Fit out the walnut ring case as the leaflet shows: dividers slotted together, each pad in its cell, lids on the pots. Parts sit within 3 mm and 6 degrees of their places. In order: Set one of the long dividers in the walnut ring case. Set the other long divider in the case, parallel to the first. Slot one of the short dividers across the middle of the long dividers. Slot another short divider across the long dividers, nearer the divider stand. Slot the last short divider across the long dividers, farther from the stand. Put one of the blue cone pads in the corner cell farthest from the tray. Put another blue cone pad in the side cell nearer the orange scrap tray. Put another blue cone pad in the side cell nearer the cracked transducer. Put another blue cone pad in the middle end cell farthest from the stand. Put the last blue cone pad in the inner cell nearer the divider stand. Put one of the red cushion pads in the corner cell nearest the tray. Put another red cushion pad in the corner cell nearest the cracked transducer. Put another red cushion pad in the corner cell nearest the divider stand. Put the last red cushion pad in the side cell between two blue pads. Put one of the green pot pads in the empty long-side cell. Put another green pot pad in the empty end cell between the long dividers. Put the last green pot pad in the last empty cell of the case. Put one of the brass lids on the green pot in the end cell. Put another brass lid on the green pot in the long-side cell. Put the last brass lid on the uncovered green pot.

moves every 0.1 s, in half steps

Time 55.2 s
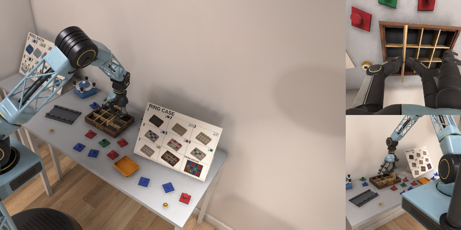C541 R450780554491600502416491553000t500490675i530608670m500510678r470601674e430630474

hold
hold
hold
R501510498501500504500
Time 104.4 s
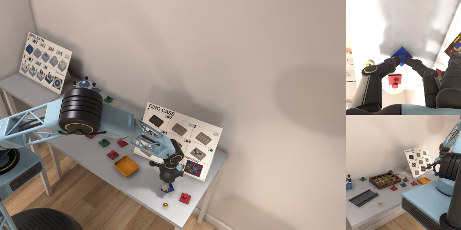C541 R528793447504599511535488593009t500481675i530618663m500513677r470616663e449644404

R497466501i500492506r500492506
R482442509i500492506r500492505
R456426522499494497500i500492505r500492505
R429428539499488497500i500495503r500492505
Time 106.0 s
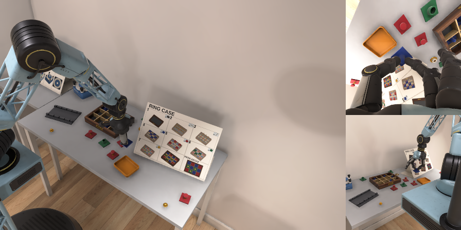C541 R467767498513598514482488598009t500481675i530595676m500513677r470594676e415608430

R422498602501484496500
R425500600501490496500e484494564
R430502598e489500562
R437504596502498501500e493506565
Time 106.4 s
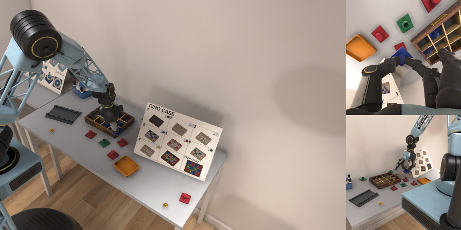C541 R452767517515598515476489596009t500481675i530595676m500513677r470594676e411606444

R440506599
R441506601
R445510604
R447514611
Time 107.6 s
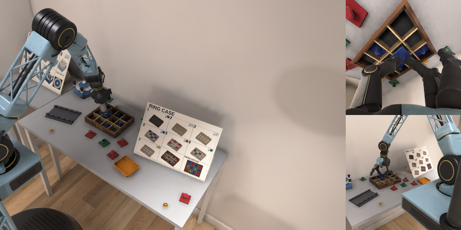C541 R431780565514598516476488596009t500481675i530595676m500513677r470594676e409620485

hold
hold
Re508502496
R500512500
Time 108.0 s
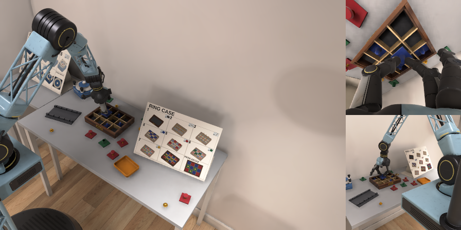C541 R431780564514598516476488596009t500481675i530595676m500513677r470594676e409620484

R498524499
R492524500
R488512498497500501500
R492504498498502506500
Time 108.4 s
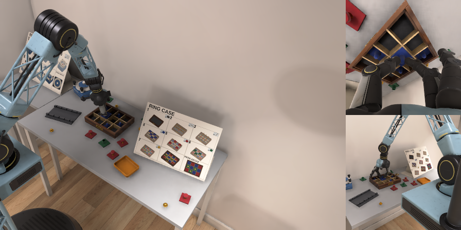C541 R429783564514598515476489596009t500481675i530595676m500513677r470594676e410622487

R501508498496502511500
R506514500497500516500
R508516502496500520500
R510520503497500518500
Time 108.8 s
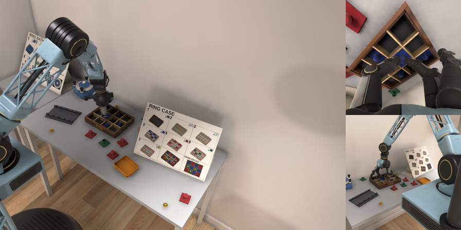C541 R430786564503599512478489597009t500481675i530595676m500513677r470594676e420627483

R510520501497500516500
R506518502
R504510501501500504500t500509497i500499500m500489496
R500506500499500502500
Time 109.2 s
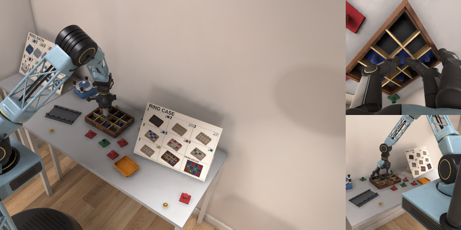C541 R431789565497599512478488597009t500481675i530595676m500513677r470594676e427632482

hold
hold
hold
Rt500506498m500491497
R502500501t500502499m500497499
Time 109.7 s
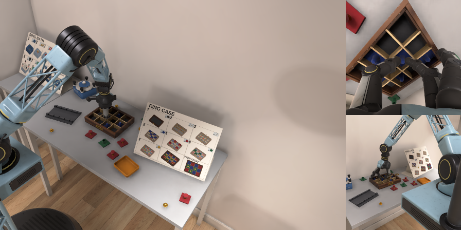C541 R431789565497599511479488597009t500481675i530594676m500514678r470594676e428633481

Rt500499500m500501500
hold
Rt500499500
R500496500t500499500m500500499
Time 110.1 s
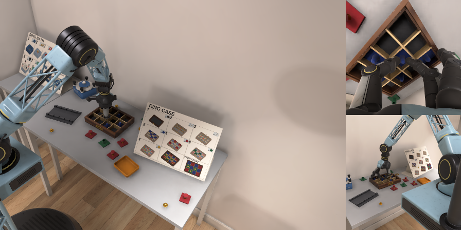C541 R431789565497599511479488597012t500480675i530594676m500515678r470594676e428633481

R500490500t500498500i500502499m500501500r500502499
R499482497
R499472497m500501500
R500462500i500513494m500503500r500514493
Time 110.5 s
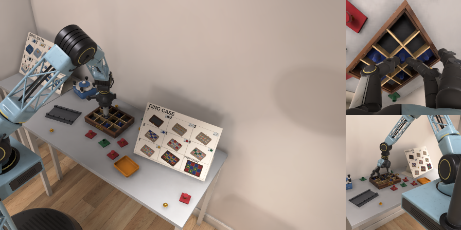C541 R431787564497599511479488597014t500479675i530596675m500516678r470595676e427631480

R499458502t500501500i500520489r500517491
R500460500i500516490r500516490
R500476500i500515489r500514490
R500492500i500511491r500513490
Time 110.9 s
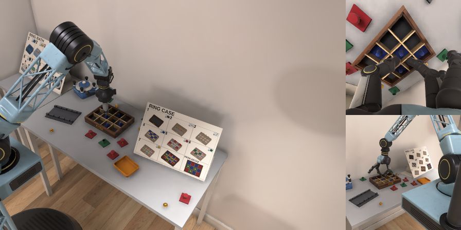C541 R431779565497599511479488597017t500479675i530615664m500519678r470614665e425627476

R500500500i500508494r500510492
Rt500500501i500505496
hold
hold
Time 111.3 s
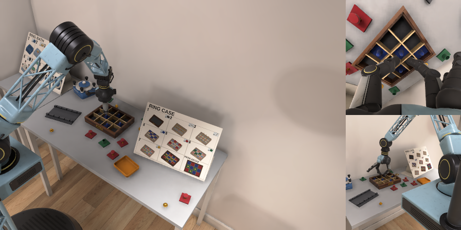C541 R431779565497599511479488597017t500479676i530624658m500519678r470624658e425627476

R503480490t500498500m500502500r500501499
R507458477t500495500m500505500
R516444448t500491500m500508500
R523450419498502499500t500489500m500511500
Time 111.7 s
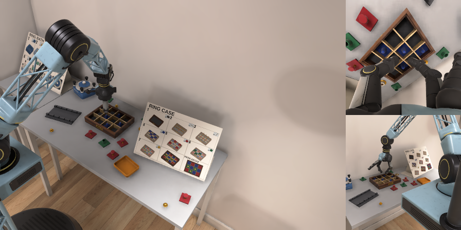C541 R433772560497599511479488597025t500475676i530624657m500523678r470625657e423622470

R531462399496504499500e486458416
R532474391496504499500
R535488385496504501500
R535494385496504501500
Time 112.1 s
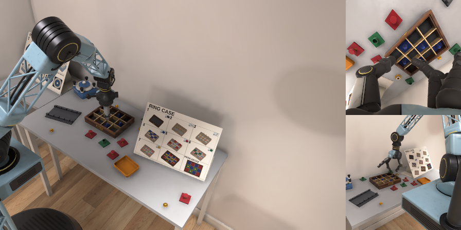C541 R439766539499600510481490598041t500467676i530624657m500531678r470625657e420614454

R534502385496504501500
R534508385496504499500
R534518385496504499500
R534524389496504499500
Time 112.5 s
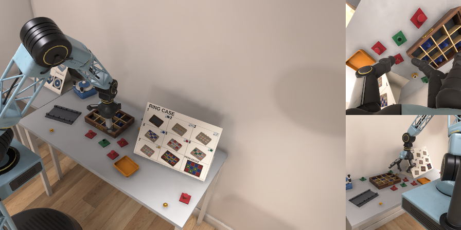C541 R446767516499600508484492598042t500467676i530624657m500531678r470625657e417610441

R533540395496504501500
R530552404496502501500
R520562429496502499500e533522489
R514560456
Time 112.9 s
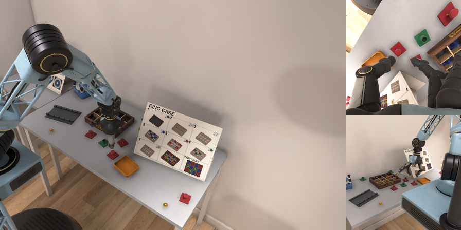C541 R452777496499600506486494599042t500467676i530624657m500531678r470625657e422613434

R506548481
R502532492498500499500
R501514498
hold
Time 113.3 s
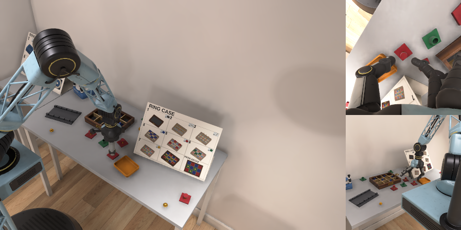C541 R452784494499600505486495599042t500467676i530624657m500531678r470625657e426616437

hold
hold
R499510502500502500500t500504500m500496500
R497520501500504500500t500506500m500495500
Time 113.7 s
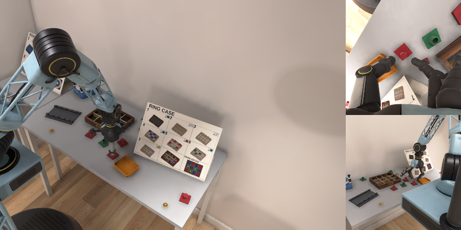C541 R452785494499600505486495599041t500467676i530624657m500531678r470625657e426616437

R497530503500504500500m500495500
R497530503t500506500m500495500
R499526502500502500500t500506500m500495500
R500518500t500506500m500495500
